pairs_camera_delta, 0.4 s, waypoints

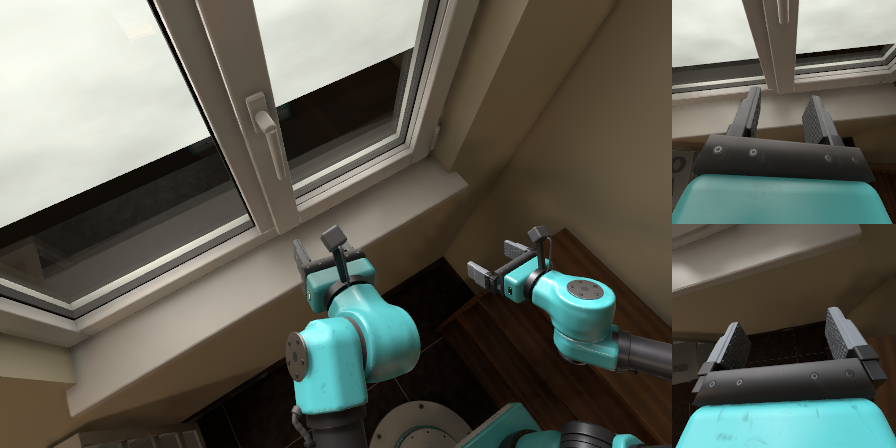R 334 77 746, -42 -33 84, 87 -41 27, 94. L -29 38 560, -42 -56 71, 91 -23 35, 53. Camera 1957, -1 -47 -88

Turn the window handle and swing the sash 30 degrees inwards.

R: position x=+0 y=+0 z=+0 rotation rx=+0.0 ry=-0.1 rz=+0.0 | L: position x=-27 y=-107 z=-4 rotation rx=+17.8 ry=-0.2 rz=-8.5 grip=-1
